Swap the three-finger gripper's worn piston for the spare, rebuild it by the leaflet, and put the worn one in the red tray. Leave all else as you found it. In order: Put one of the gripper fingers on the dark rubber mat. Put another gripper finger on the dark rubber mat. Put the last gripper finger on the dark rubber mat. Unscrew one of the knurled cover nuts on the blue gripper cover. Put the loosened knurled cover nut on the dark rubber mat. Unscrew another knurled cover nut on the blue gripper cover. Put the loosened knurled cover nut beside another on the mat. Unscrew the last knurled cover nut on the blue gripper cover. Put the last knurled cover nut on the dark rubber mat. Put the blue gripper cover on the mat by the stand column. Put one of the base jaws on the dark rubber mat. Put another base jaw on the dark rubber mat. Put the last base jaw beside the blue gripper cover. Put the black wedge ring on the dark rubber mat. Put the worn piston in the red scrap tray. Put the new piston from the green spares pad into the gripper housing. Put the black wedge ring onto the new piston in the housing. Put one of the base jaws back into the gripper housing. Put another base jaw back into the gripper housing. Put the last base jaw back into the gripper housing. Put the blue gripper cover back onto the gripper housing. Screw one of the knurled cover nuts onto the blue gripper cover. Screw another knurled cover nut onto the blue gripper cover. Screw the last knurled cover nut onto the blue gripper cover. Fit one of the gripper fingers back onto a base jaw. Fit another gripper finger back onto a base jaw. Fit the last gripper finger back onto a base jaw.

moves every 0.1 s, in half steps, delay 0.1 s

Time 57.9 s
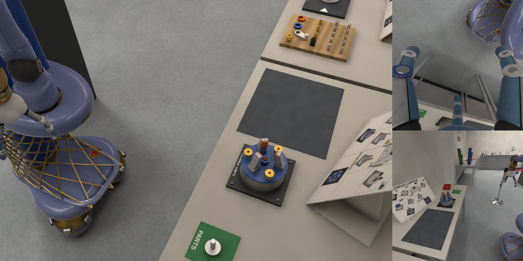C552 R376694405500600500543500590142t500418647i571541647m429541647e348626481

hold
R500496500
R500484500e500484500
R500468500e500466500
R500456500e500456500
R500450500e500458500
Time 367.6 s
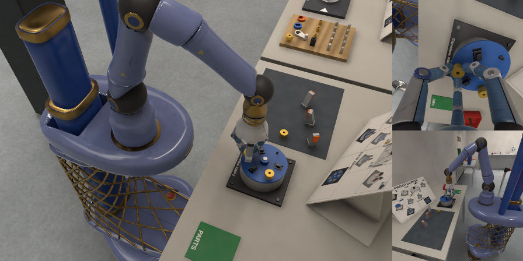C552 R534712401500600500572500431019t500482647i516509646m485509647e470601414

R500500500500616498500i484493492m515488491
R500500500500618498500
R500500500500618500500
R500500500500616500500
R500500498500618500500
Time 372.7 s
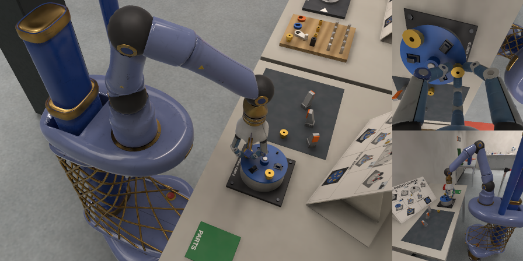C552 R534712401500600500429500571022t500481648i517509648m484509647e466605399

R498500500500564500500t500511495i487493493m511493494
R500500500500592500500t500520490i477488486m520488487
R500500500500604500500t500522490i476488486m522486485
R500498500500606500500t500522489i474487484m524484483
R500498500500606500500t500524487i471487481m526483480
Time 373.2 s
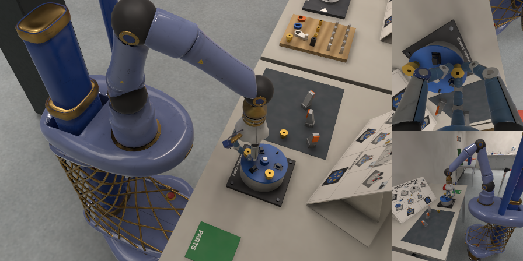C552 R534712401500600500504500600018t500483647i516507646m486510647e467603406

R500498500500606500500t500524486i470486480m527481479
R500498500500606500500
R500498500500606500500e504498510
R500498500500606500500
R500498500500606500500
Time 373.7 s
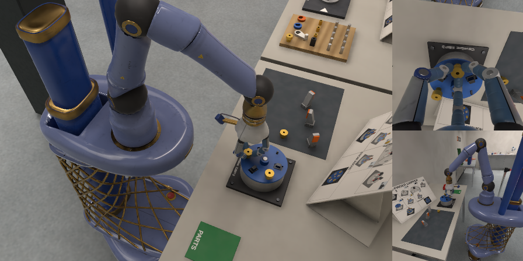C552 R534713401500600500586500550018t500483646i516507646m486510647e469602410

R500498500500608500500
R500498500500608500500t500524487i470487481m526480479
R500498500500606500500
R500498500500606500500
R500498500500606500500
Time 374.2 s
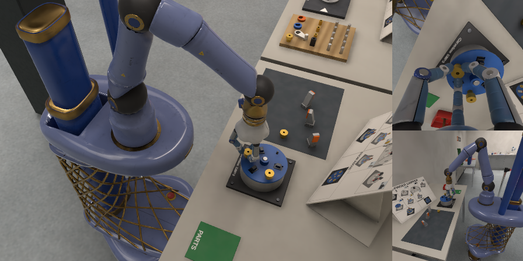C552 R534713401500600500588500453018t500483646i515507646m486509647e470602413

R500498500500602500500
R498498500500586500500
R498498500500566500500i470488480m527480478
R498498500500556500500
R498498500500556500500
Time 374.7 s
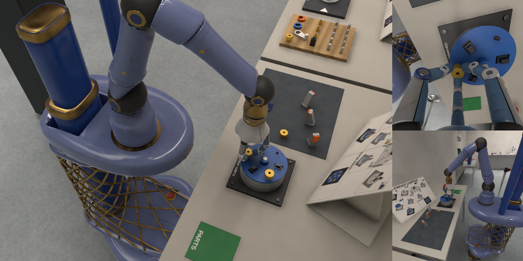C552 R534713401499600500533501405018t500483646i515508646m485509647e471601415

R498498498500556500500
R498498498500554500500
R498498500500554500500
R498498500498554500500
R498498500498556500500
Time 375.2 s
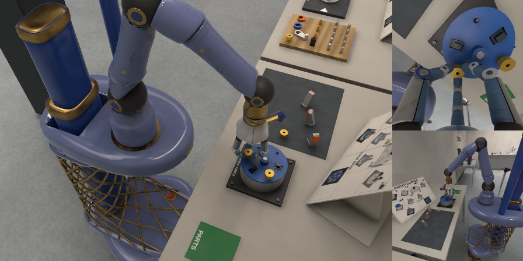C552 R534713401500600500481500402018t500483647i515508646m485509647e471601417

R498498500500554500500
R498498500500554500500
R498498500500554500500
R498498500500554500500
R498498500500556500500
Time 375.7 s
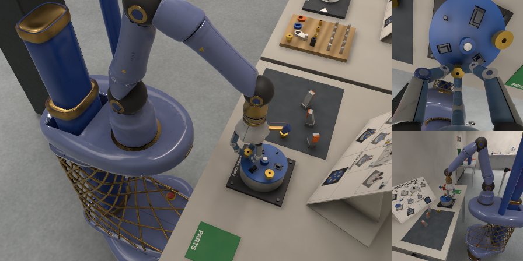C552 R534713401500600500435500424018t500483647i515508646m485509647e471601418

R498498500500556500500
R498498500500556500500m527479478e498500498
R498498500500554500500
R498498500500552500500
R498498500500540500500i469490480m526478477
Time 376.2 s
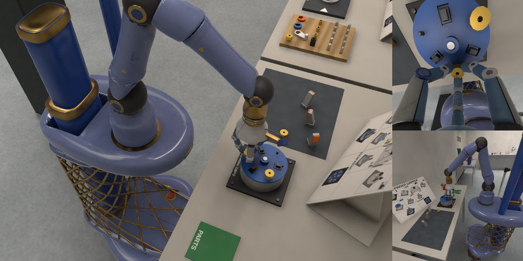C552 R534713401500600500407500462018t500483647i516507646m486510647e471601418

R500500500500492500500
Ri468492480m525476477
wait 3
Rt500518491i476493487m521482484
R498498500500500500500t500506498i491497497m508493496
R498498500500498500500t500499500i501500500m499500500
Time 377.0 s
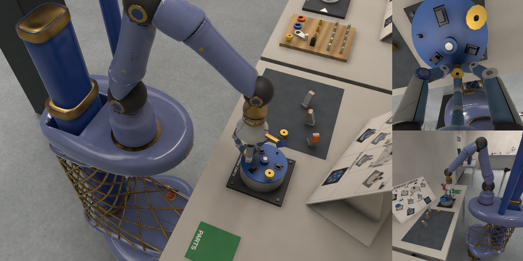C552 R534713401500600500407500463018t500483647i515507646m485509647e471601418

Rt500499500i501501500m499500500
Rt500499499i501501499m499501499
R500496502t500499499i501502499m498501499
R500480500t500495499i504504499m495502499
R502462502500496500500t500489499i509507499m492504500
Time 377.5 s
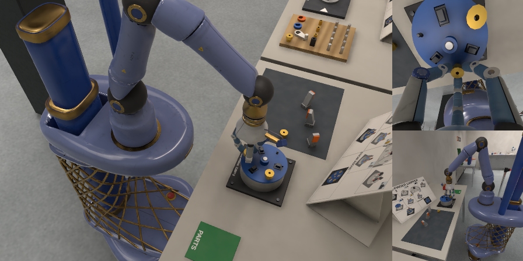C552 R534712401500600500407500462024t500480647i518508647m483511646e471601418

R510460508500480500500t500492500i508506500
R520470516500460500500i505503501
R531484527500432500500i501501501
R539498535500412500500
R543510539500404500500
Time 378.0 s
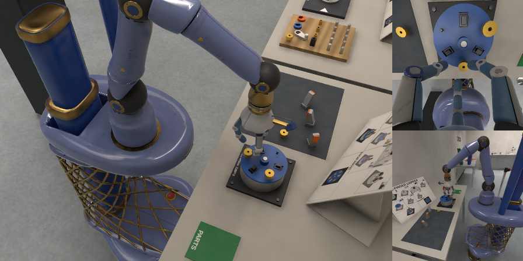C552 R538704405500600500423500436042t500471646i526515647m476514646e469600420

R545516541500402500500
R545520541500400500500
R545524541500398500500
R545526541502400498500
R545528543502400498500e545526477
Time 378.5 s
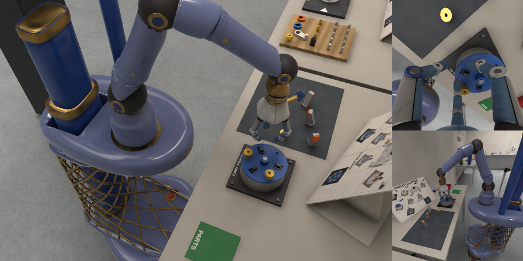C552 R550709416499600500506500400042t500471646i525515647m475515646e480605417

R543530541500400498500e547530475
R543532539500402498500
R543536541500404500500
R541538539500408500500
R531536529502428498500
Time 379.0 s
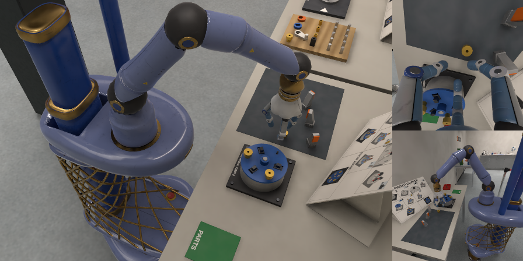C552 R563719428499600500589501455042t500471646i525515647m475515646e497616411

R520530518502452498500
R510516510500476498500
hold
R500500500
hold
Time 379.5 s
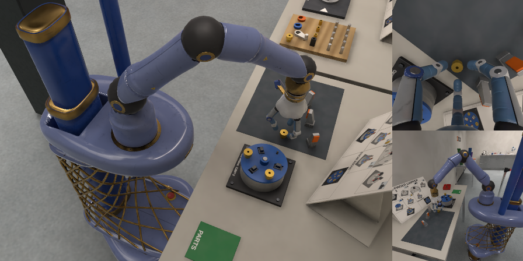C552 R567724432500600500599500484042t500471646i525515647m475515646e501619410

R498502500t500502500i497498500m502499500
R498510498t500505500i496497500m504497500
R498518498i495497500
R498522500t500504500i495497500m504497500
R500520500t500504500i495497500m504498500
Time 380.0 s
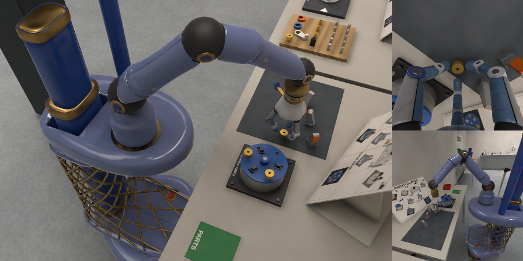C552 R567726431500600500599500484034t500475646i522512647m478513646e502620410

R500512500t500504500i495497500m504498500
Rt500504500i495497500m504498500
Rt500504500i495497500m504498500
Rt500504500i500500499m504498500
Rt500502500m500500499
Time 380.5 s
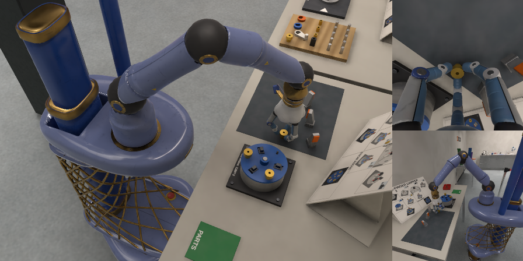C552 R567729432500600500599500484022t500481647i516509648m483510647e503621410

Rt500503498i492496496m506497497
Rt500506497i487493495m510494495
Ri489494496m509494496
R500496500500496500500t500507497i489494495m511494495
R498486494500480500500i490495495m511495495
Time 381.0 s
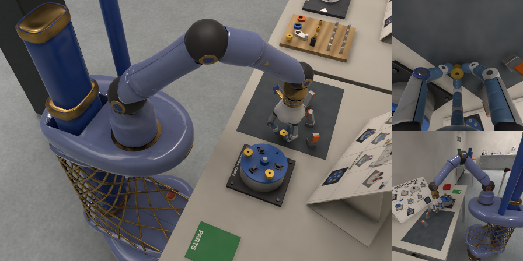C552 R567729431500600500599500484020t500482646i515508647m483509646e503621410

R494472484500460500500
R489464474500432500500i489495495
R487460468500408500500t500508496i488494494m513494494e473494455
R485462464500398502500t500509496i487493493m514493493
R485466462500398502500t500510496i486493493m515493493
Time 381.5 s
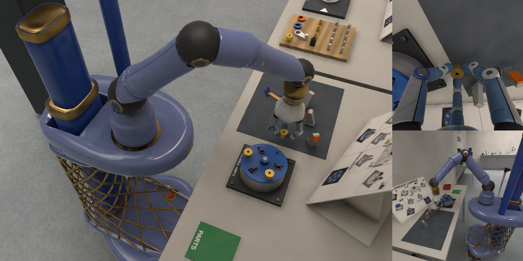C552 R565721425500600500591500542019t500482646i515508647m484509646e496619401

R485466464500396500500
R485468464500394500500
R487470464500396500500e475508455
R487470464500398500500e475510453
R485472462498396500500e475512455
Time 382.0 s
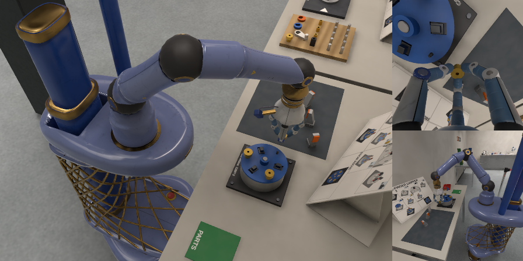C552 R561712415500600500515500599019t500483646i515508647m484509646e488619389

R485476464498396500500
R487478466500400500500
R487482466500404500500
R489492472500424502500
R492500482498448502500
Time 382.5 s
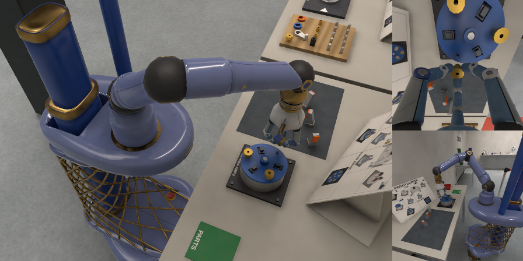C552 R557706405500600500430500571019t500483646i515508647m484509646e482623378

R496502492500472500500
hold
R500500500
hold
hold
